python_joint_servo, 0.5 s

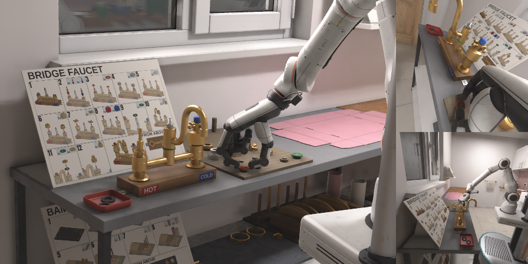R joints 1 19 117 41 53 -116, 546 135 16, -8 5 -100, 45 89 0, 9, tips 25 42 155, 26 85 157, 9 62 96, -14 57 86, -30 57 77. Torso joints 407. Base. Camera -927 921 559, 88 -39 -26, -39 -92 4
arm.servo_j([0.013, 0.327, 2.041, 0.709, 0.917, -2.023])
arm.gripper.move(0.009)
arm.move_thumb(0.025, 0.042, 0.155)
arm.move_index(0.026, 0.085, 0.157)
arm.move_middle(0.009, 0.062, 0.096)
arm.move_ring(-0.014, 0.057, 0.086)
arm.move_little(-0.030, 0.057, 0.077)
torso.move(0.407)
base.move(0.000, 0.000, 0.000)

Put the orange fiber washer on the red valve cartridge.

arm.servo_j([0.003, 0.269, 2.010, 0.627, 0.975, -1.937])
arm.gripper.move(0.000)
arm.move_thumb(0.025, 0.046, 0.154)
arm.move_index(0.026, 0.081, 0.156)
arm.move_middle(0.009, 0.063, 0.094)
arm.move_ring(-0.015, 0.060, 0.084)
